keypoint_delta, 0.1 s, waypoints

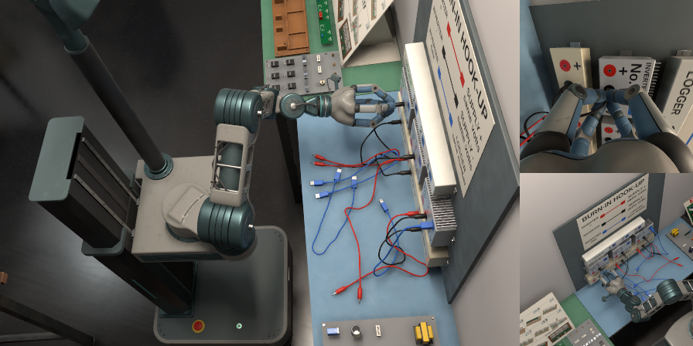R 160 1194 839, 98 17 3, 14 -70 -70, 4, tips 0 -11 155, 10 0 156, 0 12 156, -12 0 156. Base. Camera 1377, -14 87 48, 99 16 0

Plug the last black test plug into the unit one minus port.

R495499498499509510503493493t500495502i505500501m500503501r496500501 B500500500
